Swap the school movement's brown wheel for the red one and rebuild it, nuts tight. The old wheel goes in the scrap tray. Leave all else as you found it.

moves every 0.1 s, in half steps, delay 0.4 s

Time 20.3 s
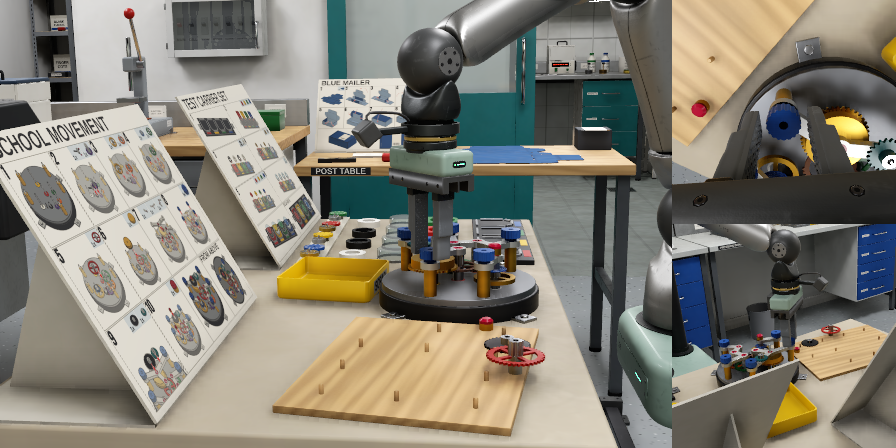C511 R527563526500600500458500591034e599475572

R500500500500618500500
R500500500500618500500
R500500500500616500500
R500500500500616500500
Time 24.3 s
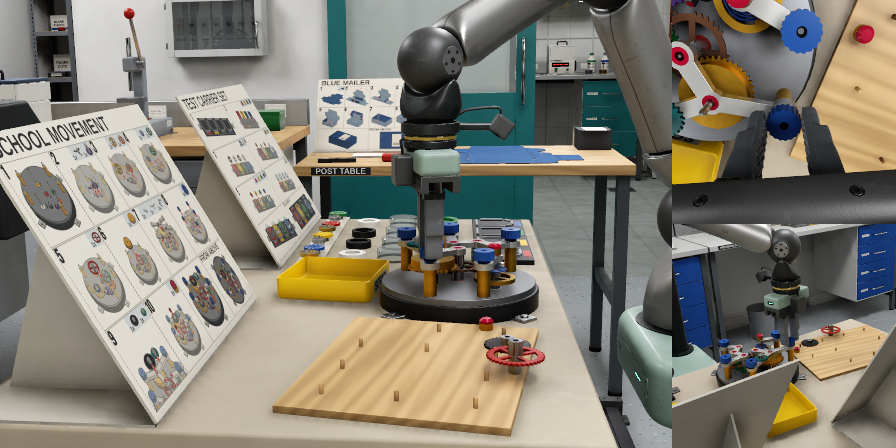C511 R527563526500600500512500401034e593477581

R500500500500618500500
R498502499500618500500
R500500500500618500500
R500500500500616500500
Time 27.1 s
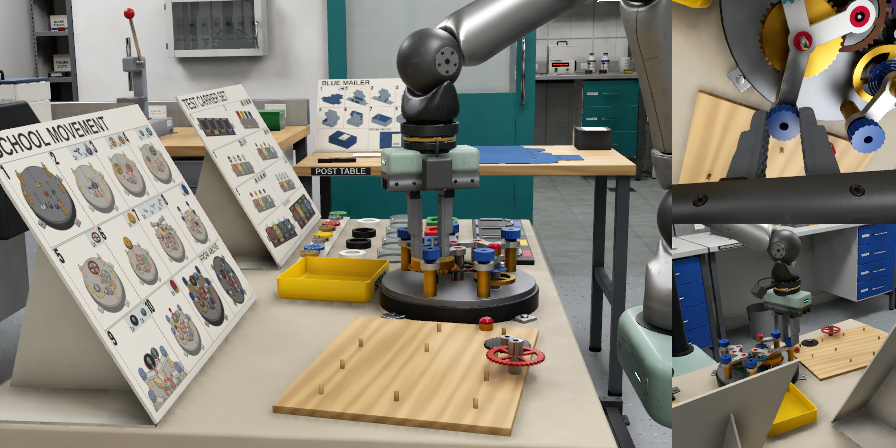C511 R527563525500600500596500527022e601475568

R500500500500382500500
R500500500500382500500
R500500500500384500500
R500500500500382500500
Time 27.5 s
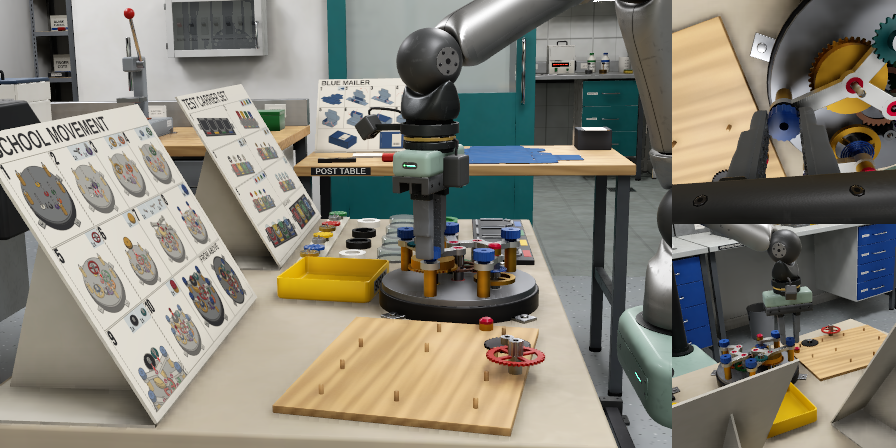C511 R527563526500600500538500592022e600475570

R500502500500382500500
R500502500500382500500
R500502500500382500500
R500502500500384500500
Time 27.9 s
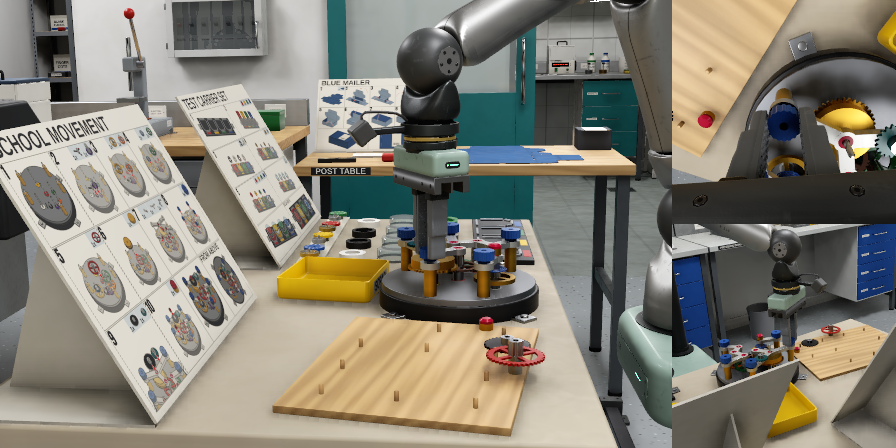C511 R527563526500600500462500592022e599475572

R500502500500384500500
R500502500500382500500
R500502500500382500500
R500502500500382500500
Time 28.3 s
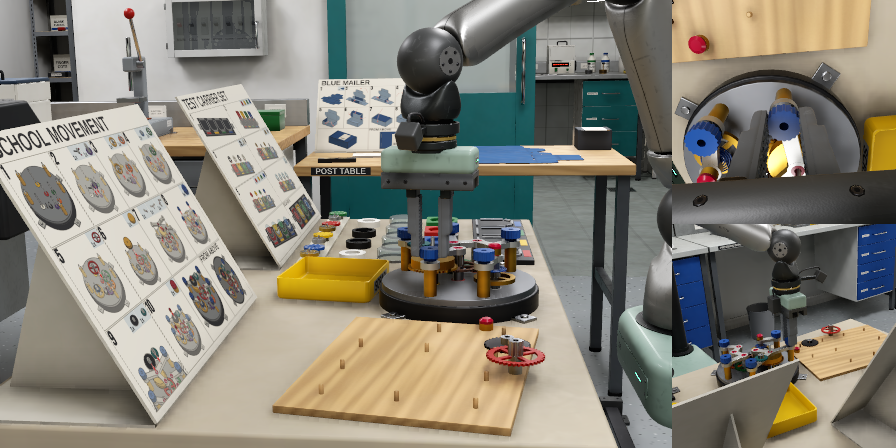C511 R527563526500600500404500527022e597476574

R500502500500382500500
R500502500500382500500
R500502500500400500512
R500502500500480500500
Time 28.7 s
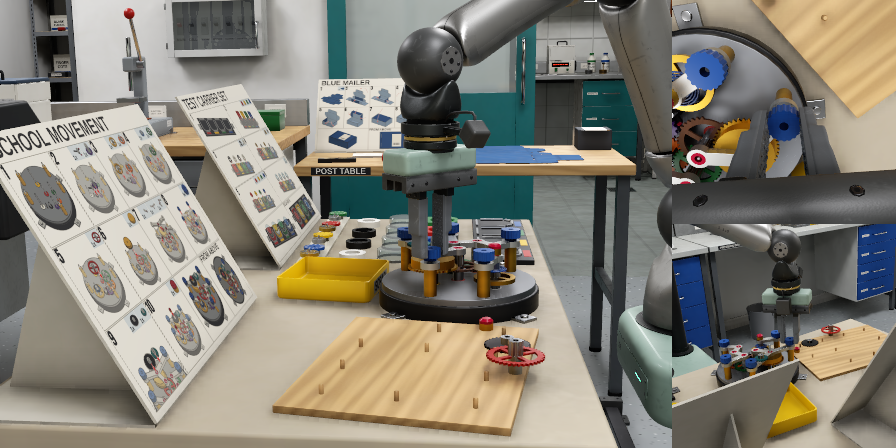C511 R527563526500600500419500442022e596476577

R500502500500568500500
R500500500500606500500
R500498500500614500500
R500498500500614500500
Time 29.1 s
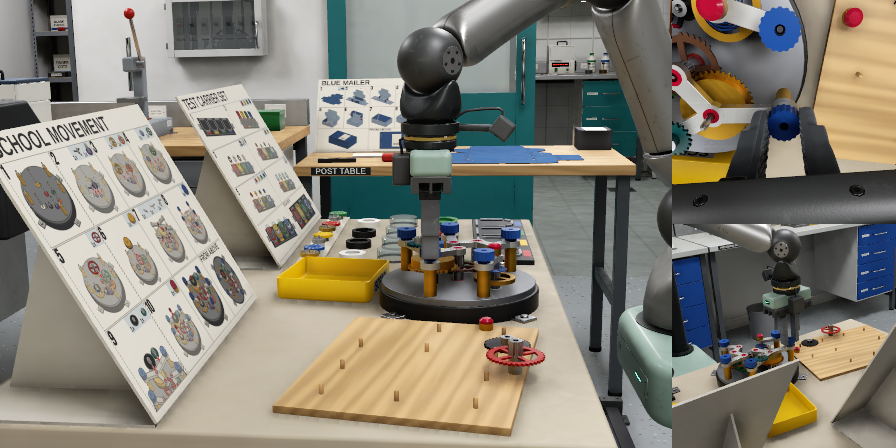C511 R527563526500600500501500400033e594477580

R500500500500614500500
R500502500500614500500
R500500500500612500500
R500500500500612500500
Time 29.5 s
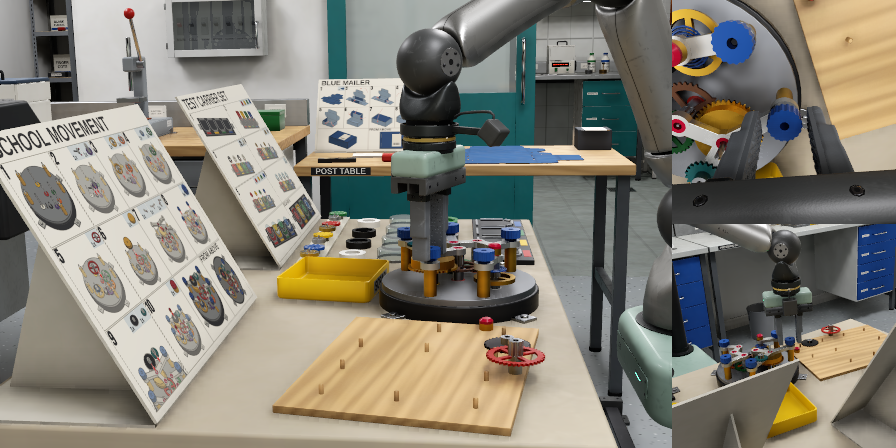C511 R527564526500600500448500415034e595476578

R500500500500614500500
R500500500500614500500
R500500500500614500500
R500500500500614500500
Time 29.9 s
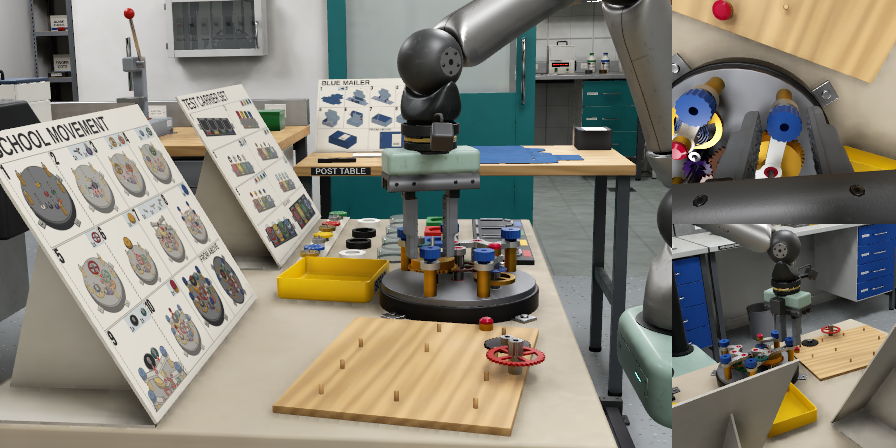C511 R527564526500600500400500496034e597476575

R500500500500612500500
R500500500500612500500
R500500500500614500500
R500500500500614500500
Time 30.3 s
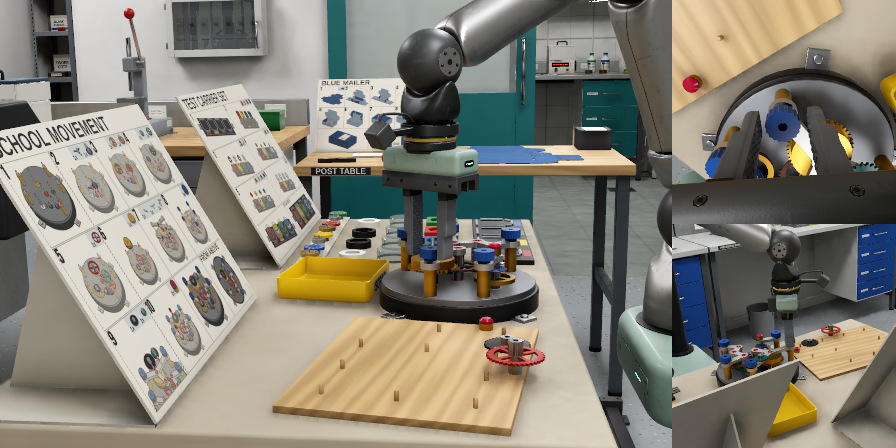C511 R527564526500600500432500574034e599475573

R500500500500614500500
R500500500500614500500
R500500500500612500500
R500500500500612500500
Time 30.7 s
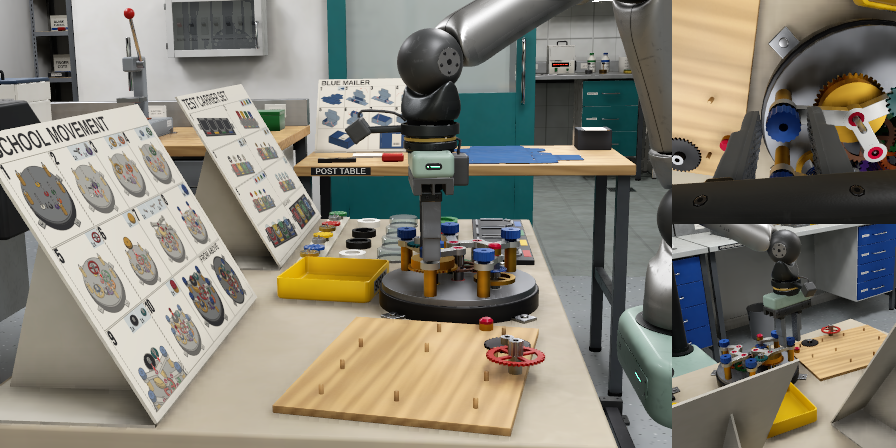C511 R527563526500600500501500600034e600475571

R500500500500612500500
R500500500499614502500
R500500500499606502500
R500500500500564500500
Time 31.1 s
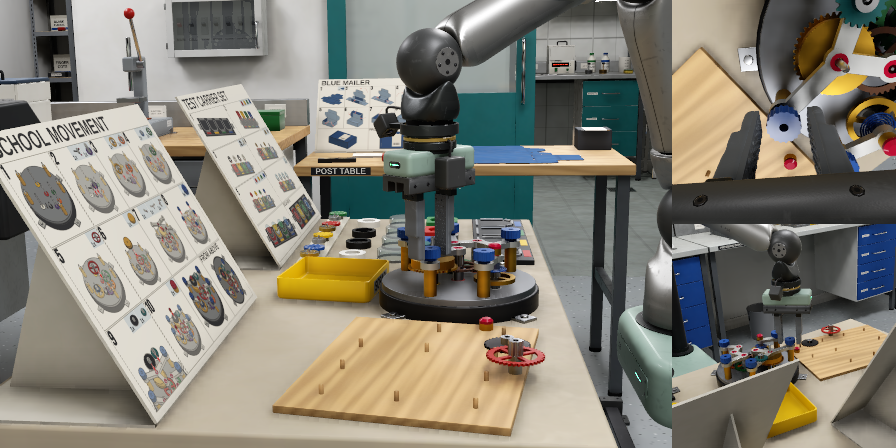C511 R527563526500600500584500554034e601475569

R500500500500522500500
hold
hold
R500500500500450500466
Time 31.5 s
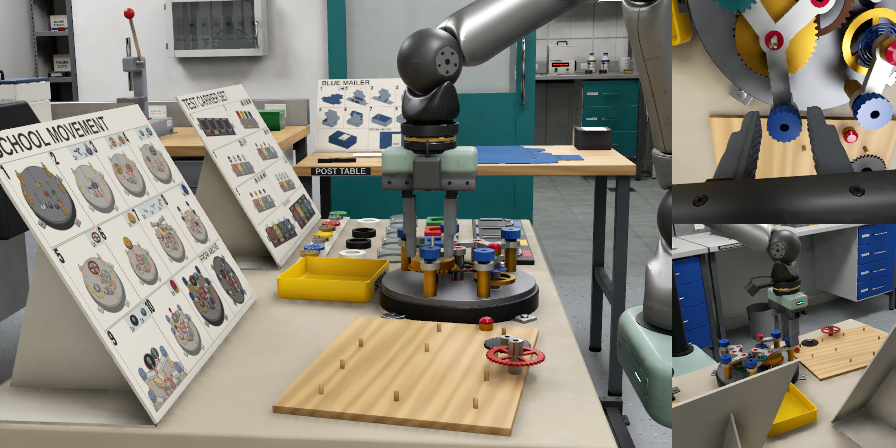C511 R527563526500600500596500473034e602475567

R500500500500400500500
R500500500500386500500
R500500500500384500500
R500500500500384500500
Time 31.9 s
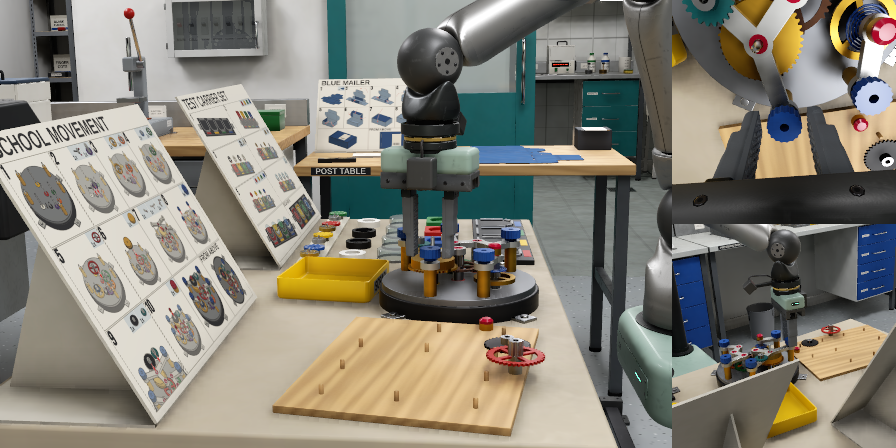C511 R527563526500600500593500464034e602475567

R500500500500384500500
R500500500500384500500
R500500500500384500500
R500500500500384500500
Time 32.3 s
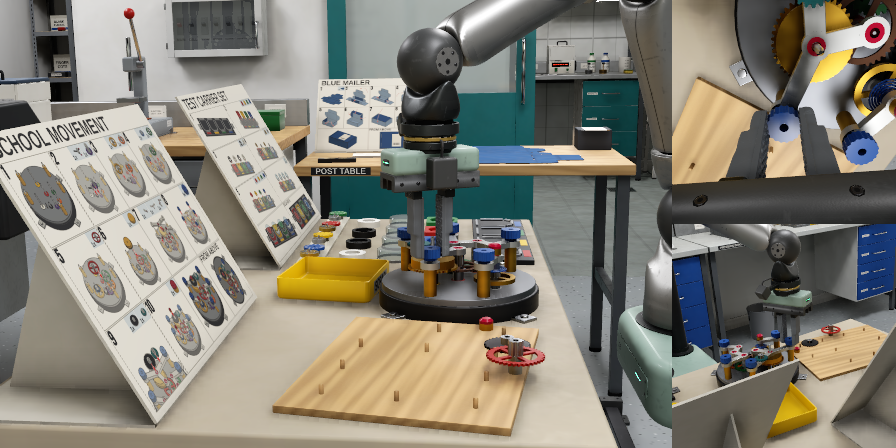C511 R527563526500600500590500543022e601475569

R502500501500384500500
R502500501500384500500
R502500501500384500500
R502500501500384500500
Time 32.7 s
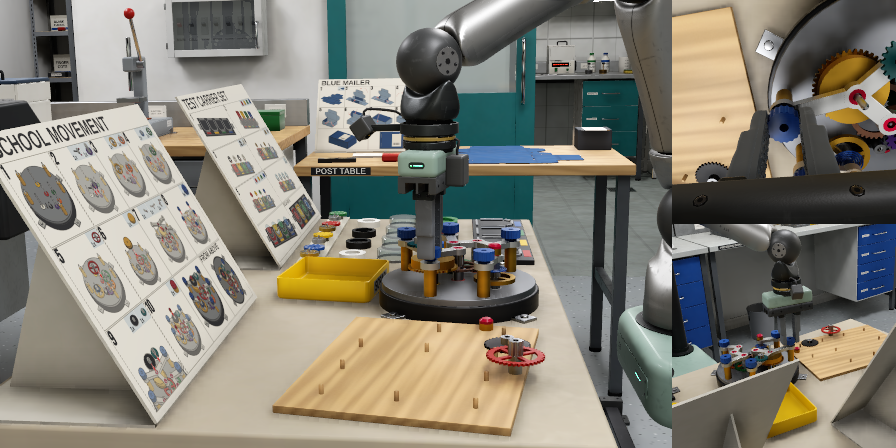C511 R527563526500600500524500597022e600475570

R502500501500384500500
R501500503500384500500
R501502503500384500500
R499502502500384500500
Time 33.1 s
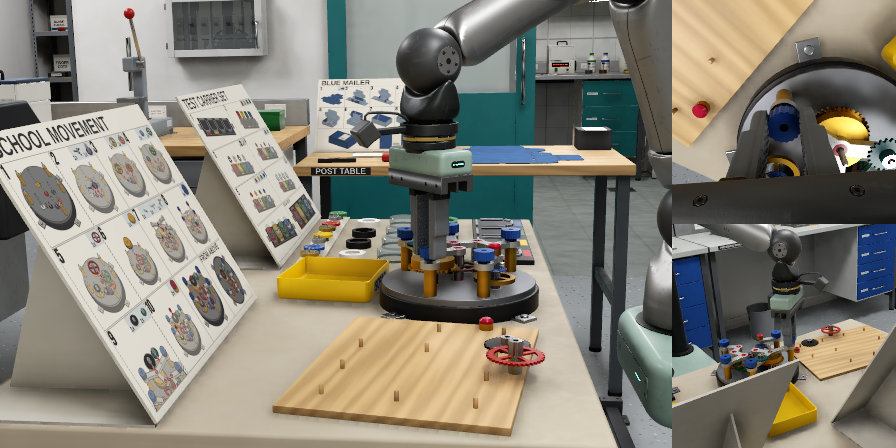C511 R527563525500600500449500586022e599475572

R499502502500384500500
R499502502500384500500
R499502502500384500500
R499502502500384500500
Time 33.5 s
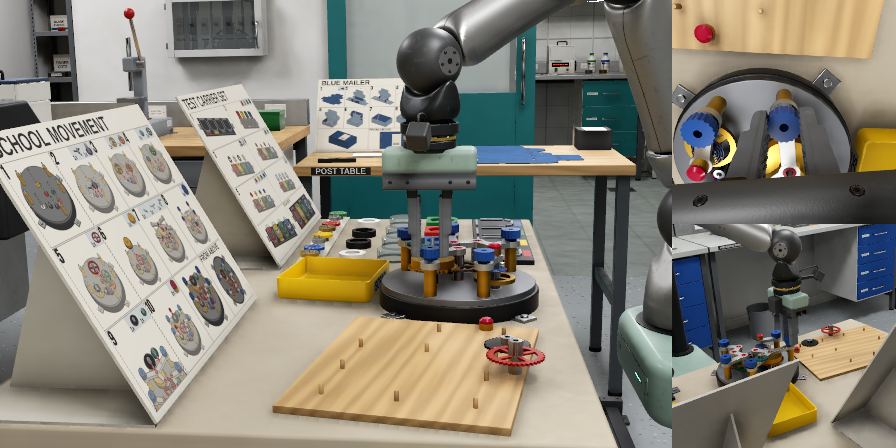C511 R527563525500600500400500503022e597476575

R499502502500384500500
R499502502500384500500
R500500500500392500500
R500496500500434500500
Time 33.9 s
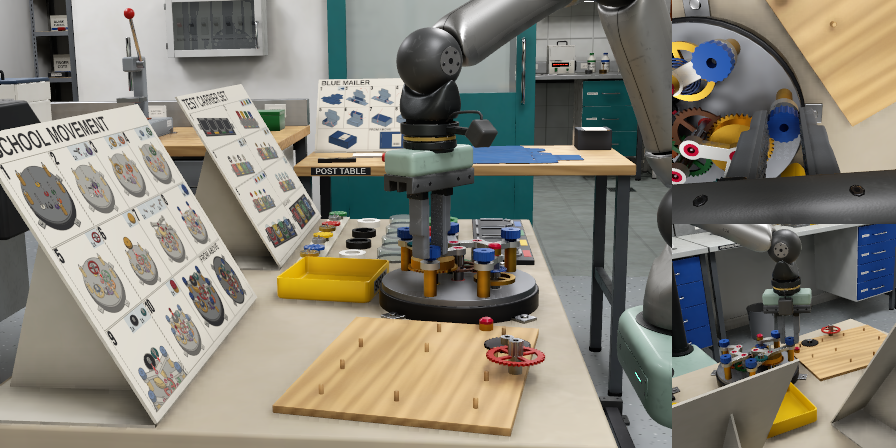C511 R527563525500600500434500425022e595476577

R500492500
hold
hold
hold
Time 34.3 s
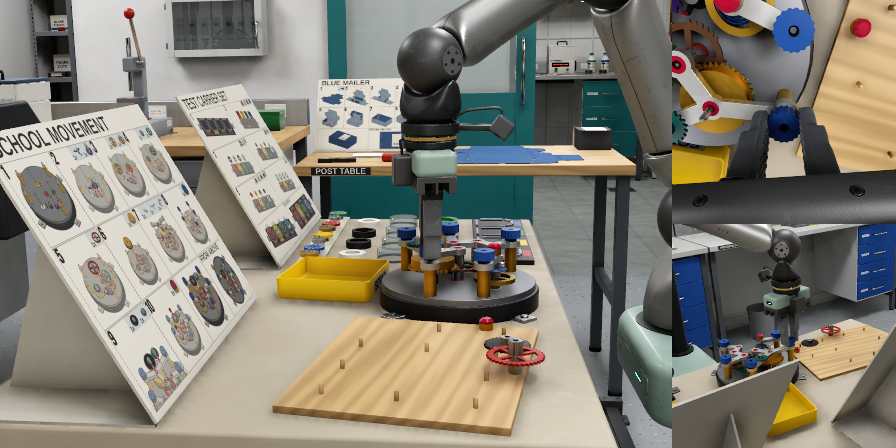C511 R527563526500600500515500401022e593477581

R498490495500532500500
R495482488500566500500
R490482472500586500500
R483488458500598500500
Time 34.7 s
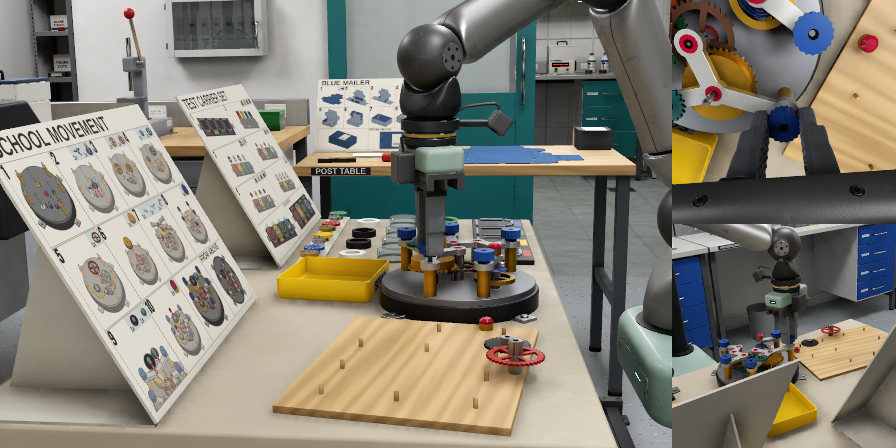C511 R527562526500600500524500403022e593477581

R477496443500604500500
R474502433500606500500
R470510422500604500500
R470516417500604500500
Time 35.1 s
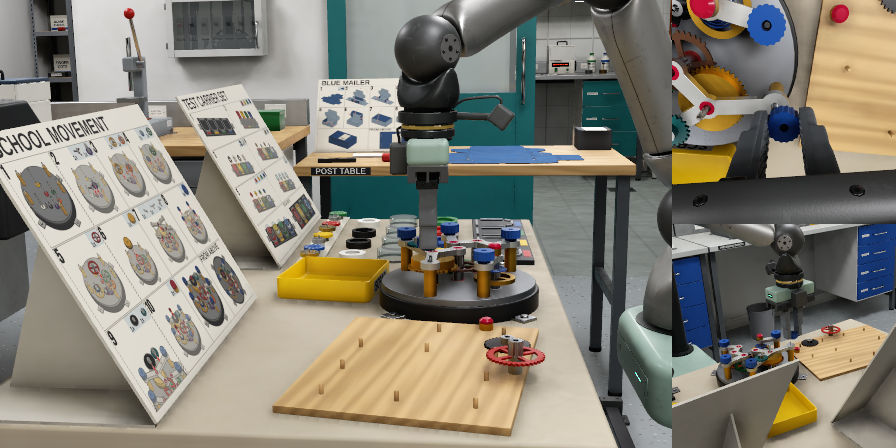C511 R526560524500600500491500400022e593477578

R469522417499606502500
R469528417499606502500
R470536422500606500500
R473542430500604500500
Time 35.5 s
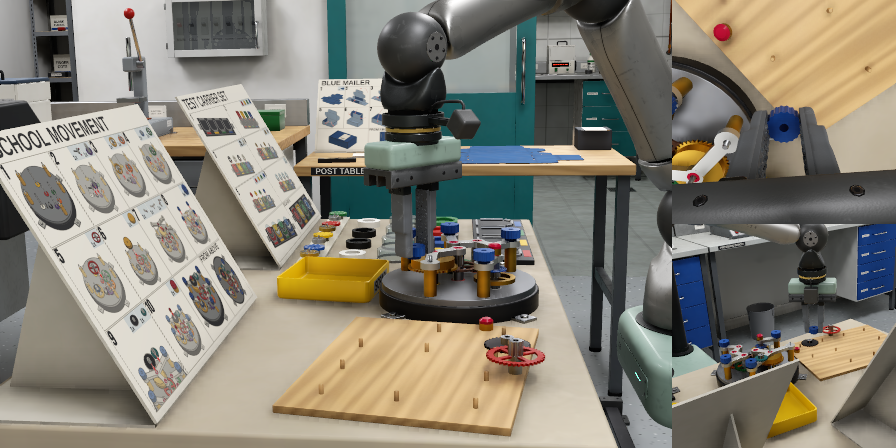C511 R520560508501600500417501444022e585483568

R476546441499604502500
R482548452499602502500
R489544469500588500500
R494538486500570500500
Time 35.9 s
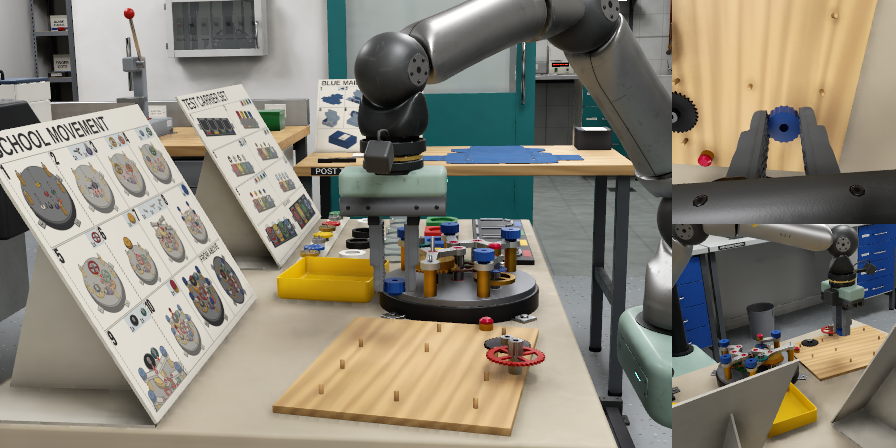C511 R514566490501600500402501522022e577493553

R498528495500542500500
R500516500500516500500
R500508500
hold
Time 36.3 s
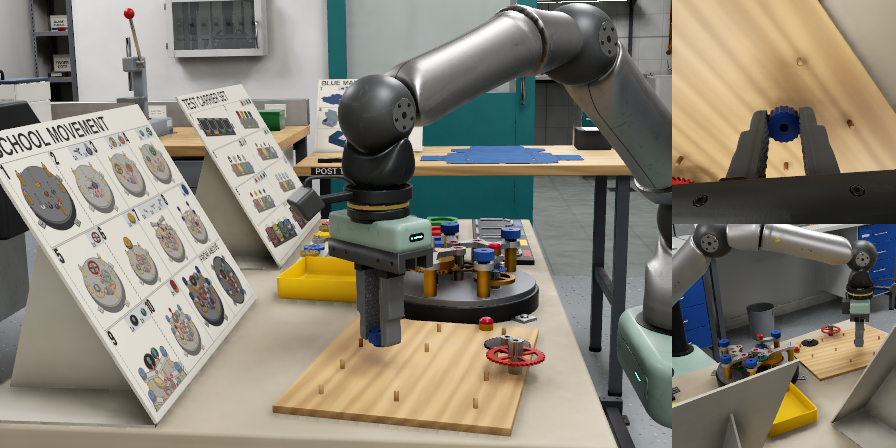C511 R510576479500600500443500582022e574502541

hold
R500502500500500500512
hold
hold
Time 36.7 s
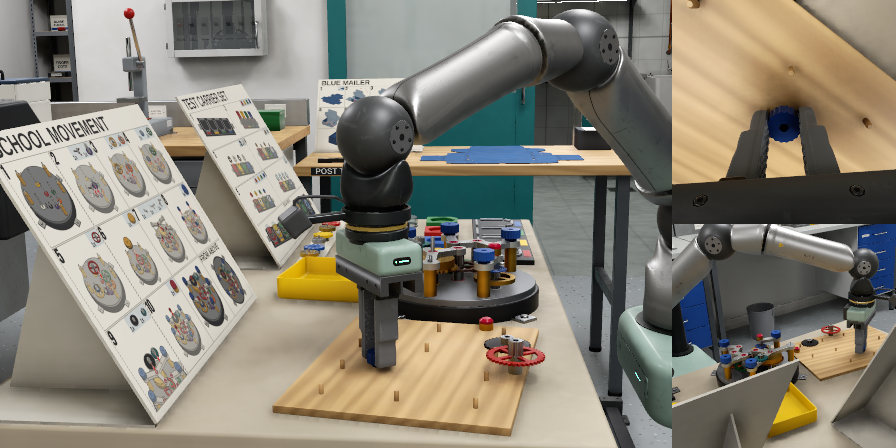C511 R509580479500600500460500592022e573503540

hold
R500490500
R500474500500502500500
R503460508500526500500
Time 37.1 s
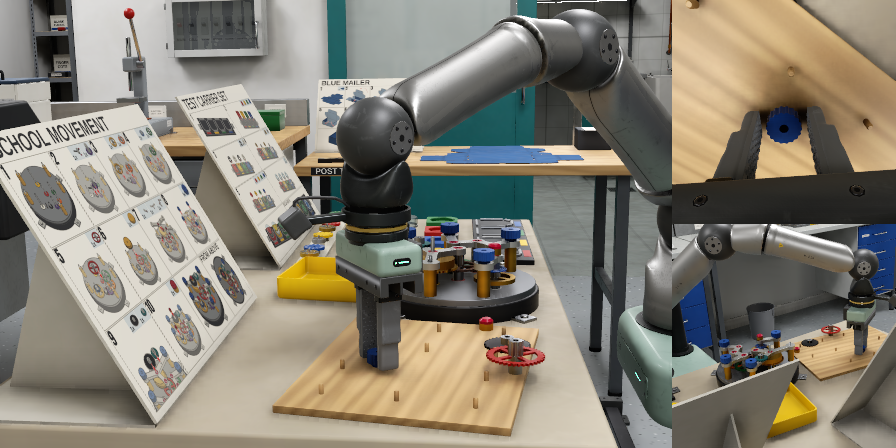C511 R509580479500600500460500592034e573503540

R505452525500564500500
R507448548500590500500
R511450571500596500500
R515458589500592500500
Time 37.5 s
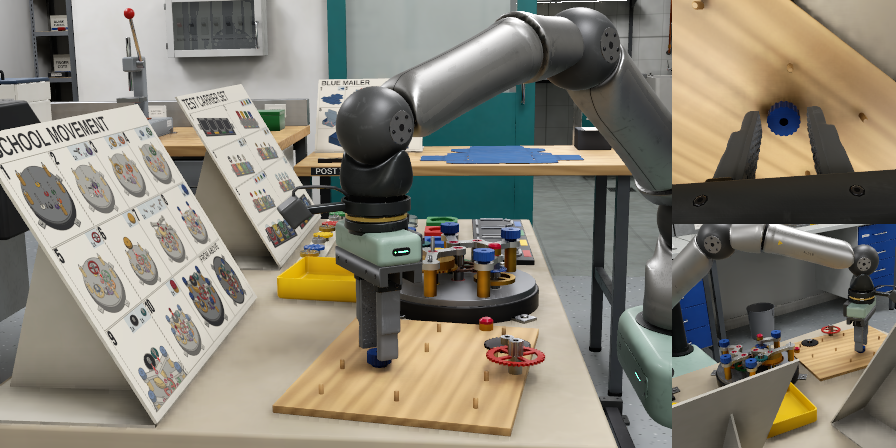C511 R509577479500600500463500593034e574502540

R515466598500584500500
R516472600501578498500
R516476600501574498500
R516478600500570500500
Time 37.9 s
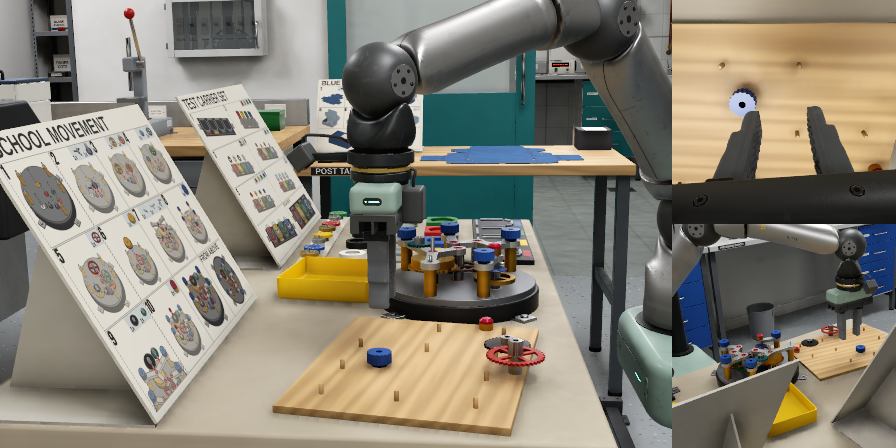C511 R511566491500600500528500596034e581494545

R517482603500570500500
R517486603503570499500
R517488603503572499500
R518492601500576500500
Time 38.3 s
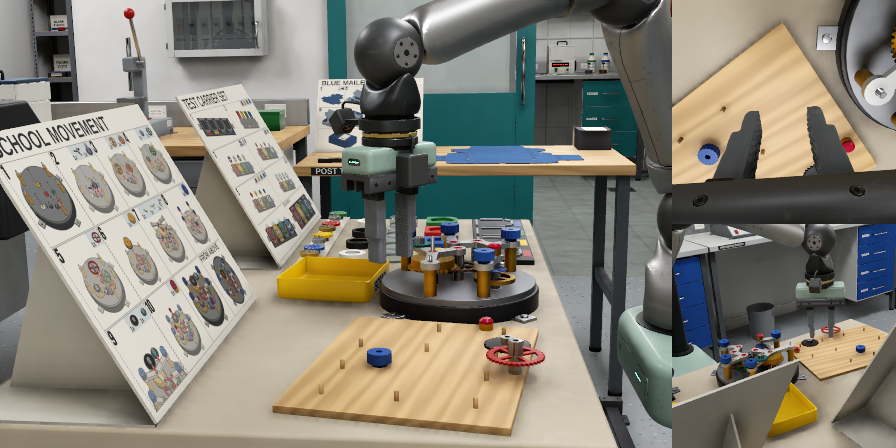C511 R515560513500600499577500564034e591483555

R517494603500582500500
R513500597501590498500
R513506583501596498500
R512516560500590500500
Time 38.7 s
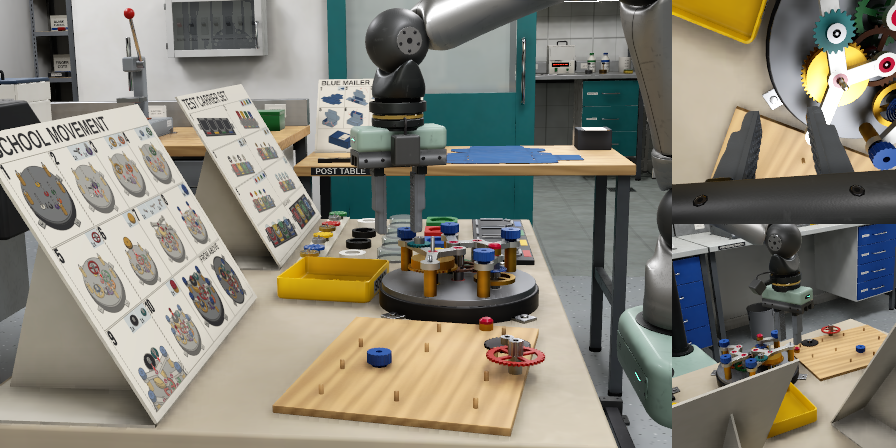C511 R518557536500600500599500513034e600476565

R506524532500572500500
R500528513503548499500
R500524504
R500516500500504500500
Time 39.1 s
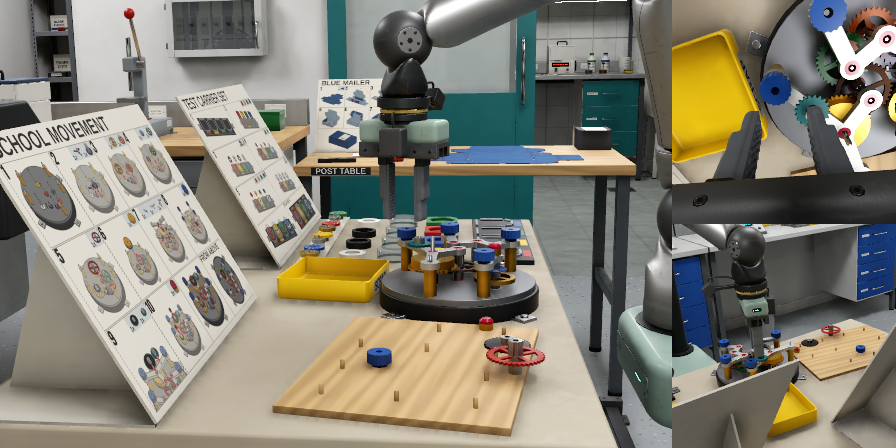C511 R522558556500600499584500446034e606473572

hold
R500502500
hold
hold
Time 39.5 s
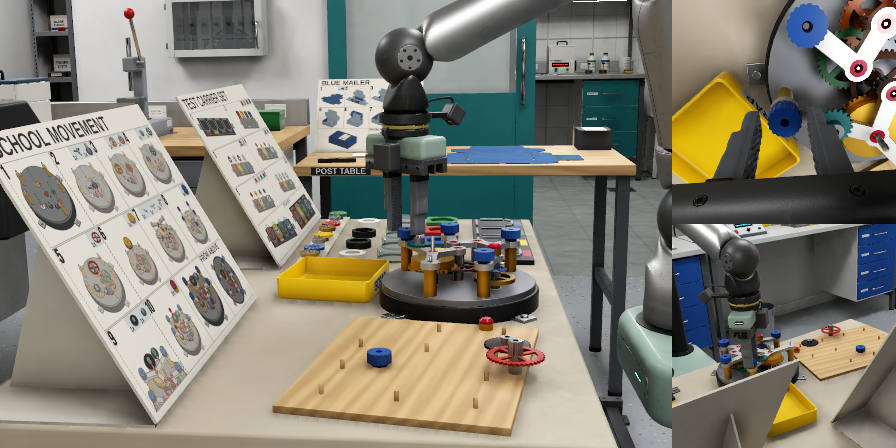C511 R522563559500600500565500424034e606473572

R500500500500450500466
R500500500500400500500
R500500500500384500500
R498500499500382500500
R500500500500382500500
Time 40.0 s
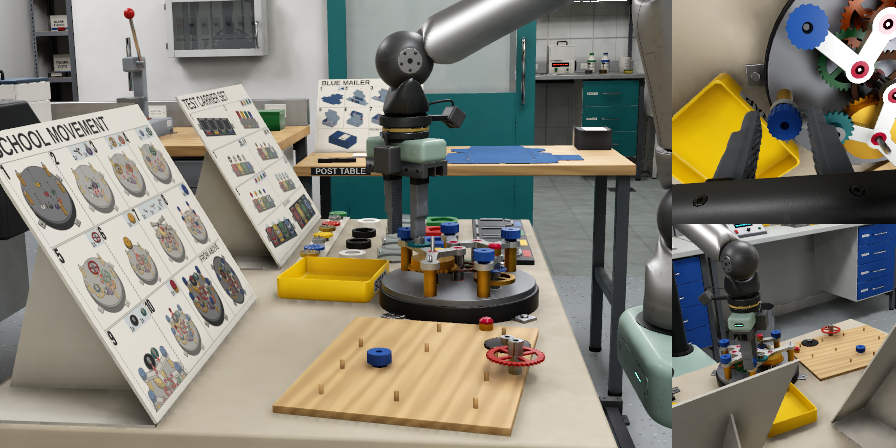C511 R522564559500600500565500424034e606473571

R500500500500382500500
R500500500500382500500
R500500500498382499500
R500500500498384499500
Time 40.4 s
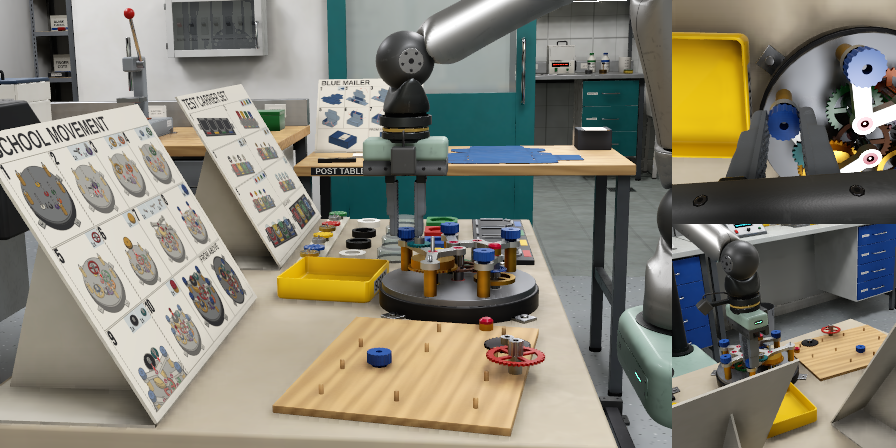C511 R522564559500600500600500496022e605473573

R500500500500384500500
R500500500500382500500
R500500500500382500500
R500500500500382500500
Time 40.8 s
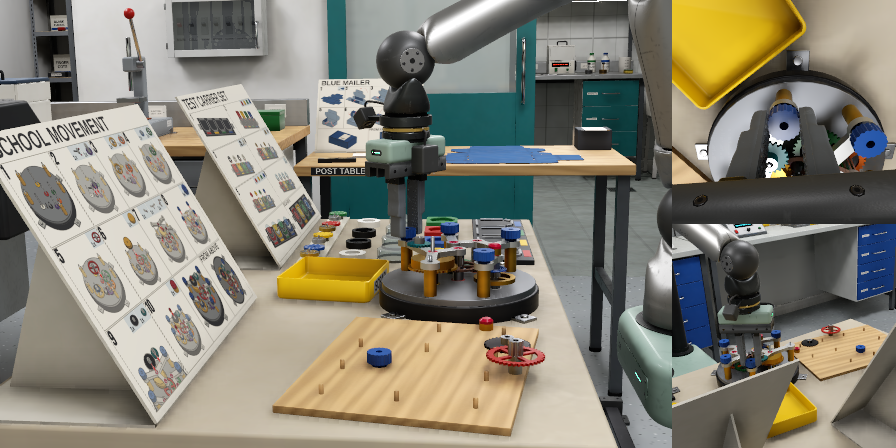C511 R522564559500600500565500576022e605473575

R500500500500384500500
R500500500500384500500e501500498
R500500500500382500500
R500500500500382500500
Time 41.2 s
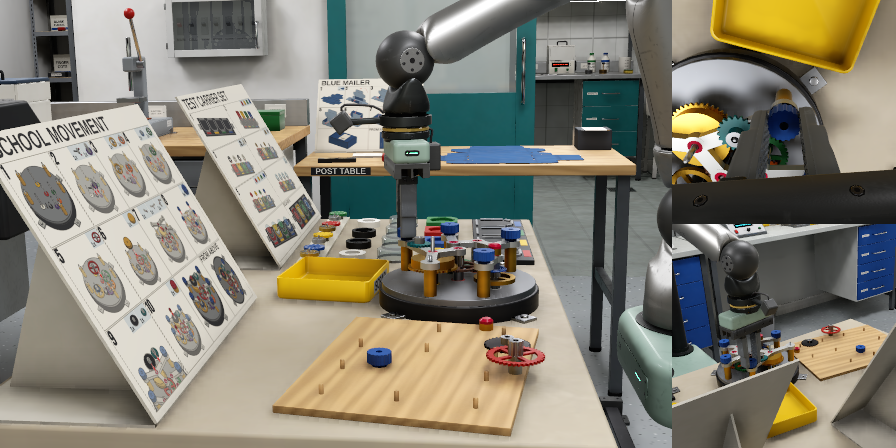C511 R522564559500600500481500598022e605473577

R500500500500382500500
R500500500500382500500
R500500500500384500500
R500500500500384500500
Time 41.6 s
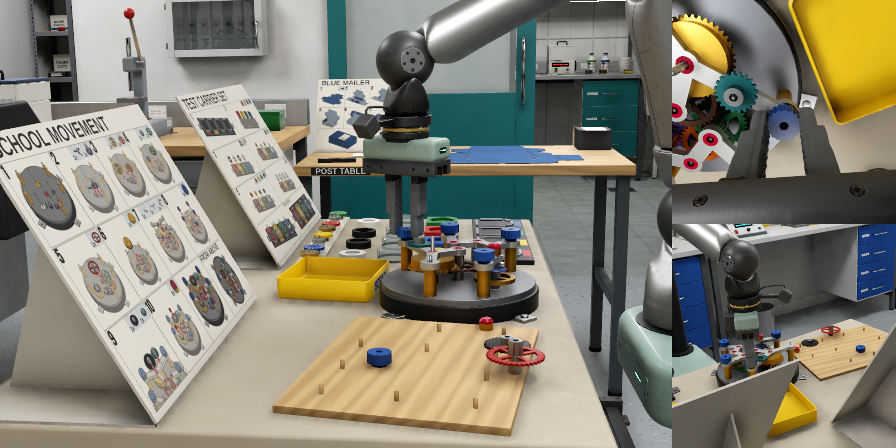C511 R522563559500600500411500546022e605473577

R500500500500382500500
R500500500500382500500
R500500500500398500512
R500500500500482500500
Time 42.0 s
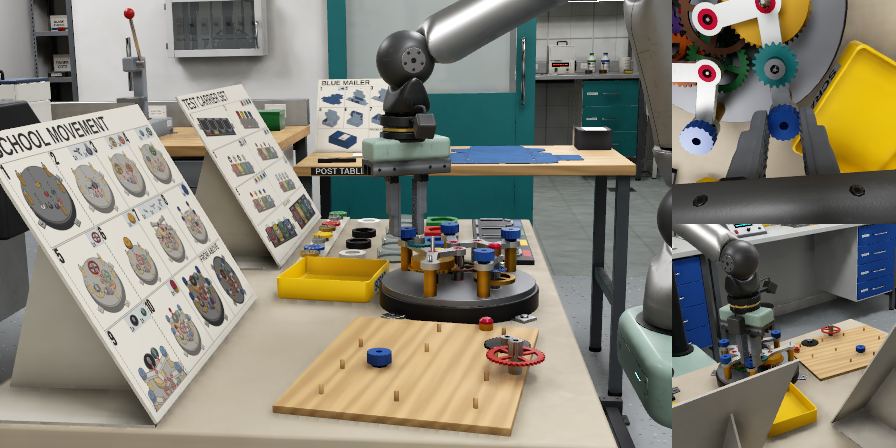C511 R522563559500600500408500460022e604473578

R500500500500572500500
R498500499500610500500
R500500500500618500500
R500500500500618500500
